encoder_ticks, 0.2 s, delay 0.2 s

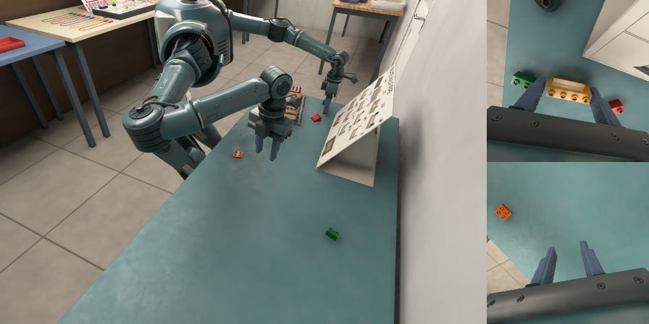R joints 119 105 -109 130 -90 102 -24, 270 -421 151, 0 0 -100, 77 -64 0, 39. L joints 83 8 -97 46 -90 79 20, 600 84 27, 0 0 -100, -32 -95 0, 70. Torso joints 319. Base. Camera 171 -1013 632, 5 75 -66, 100 -1 5
3399,3248,812,3532,1027,3205,1778,39,2988,2136,942,2570,1027,2949,2278,70,319,0,0,2048

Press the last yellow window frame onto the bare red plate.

3399,3248,812,3532,1027,3205,1778,39,2986,2135,941,2569,1026,2946,2278,70,319,0,0,2048
